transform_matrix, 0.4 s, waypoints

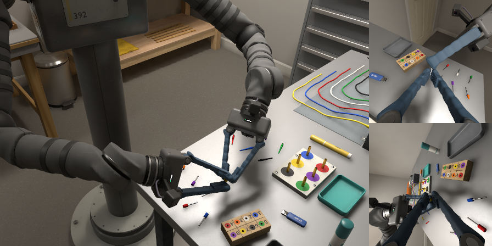R 628 88 85, 30 88 -37, 28 -45 -85, 8. L 611 116 67, 42 -67 -62, -85 -53 0, 2. Camera 1002 -240 640, -68 40 -62, 50 87 1
right matrix: 0.912 0.279 0.300 0.628 -0.153 -0.448 0.881 0.088 0.381 -0.849 -0.366 0.085; gripper: 0.008
left matrix: 0.331 -0.847 0.416 0.611 -0.524 -0.532 -0.666 0.116 0.785 0.002 -0.620 0.067; gripper: 0.002

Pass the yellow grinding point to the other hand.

right matrix: 0.912 0.279 0.300 0.628 -0.153 -0.449 0.880 0.088 0.380 -0.849 -0.367 0.085; gripper: 0.006
left matrix: 0.331 -0.847 0.416 0.611 -0.524 -0.532 -0.665 0.116 0.785 0.002 -0.620 0.067; gripper: 0.030
